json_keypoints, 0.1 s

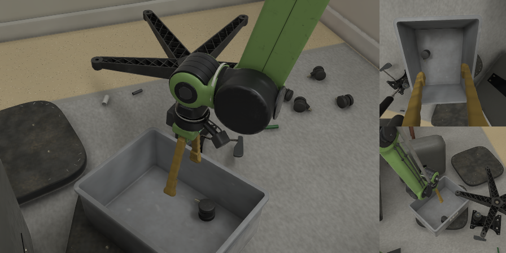R 492 -564 291, 6 -7 -100, 82 57 1, 96. Camera 763 1 981, -34 -67 -66, -90 44 1
{"arm": {"points": [485.1, -554.9, 410.3, 444.7, -596.9, 290.5, 539.7, -530.8, 291.2]}}

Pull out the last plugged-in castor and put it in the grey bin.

{"arm": {"points": [485.2, -554.8, 418.4, 445.0, -596.9, 298.6, 540.0, -530.7, 299.4]}}
